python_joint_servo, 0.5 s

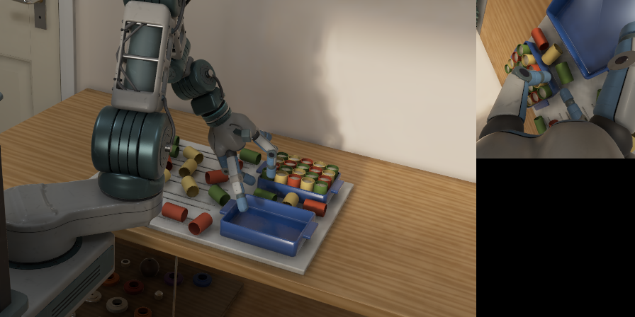R joints 44 -57 20 131 38 17 -97, 537 -231 74, 26 -54 -80, -1 83 -56, 31, tips 0 -25 158, 124 0 138, 0 25 157, -124 0 138. Torso joints 536. Base. Camera -736 -620 764, 85 29 -44, 37 -93 9
arm.servo_j([0.762, -1.001, 0.343, 2.284, 0.655, 0.292, -1.692])
arm.gripper.move(0.031)
arm.move_thumb(0.000, -0.025, 0.158)
arm.move_index(0.124, 0.000, 0.138)
arm.move_middle(0.000, 0.025, 0.157)
arm.move_ring(-0.124, 0.000, 0.138)
torso.move(0.536)
base.move(0.000, 0.000, 0.000)

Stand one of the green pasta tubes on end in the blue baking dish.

arm.servo_j([0.765, -0.996, 0.412, 2.293, 0.640, 0.224, -1.649])
arm.gripper.move(0.032)
arm.move_middle(0.000, 0.025, 0.158)
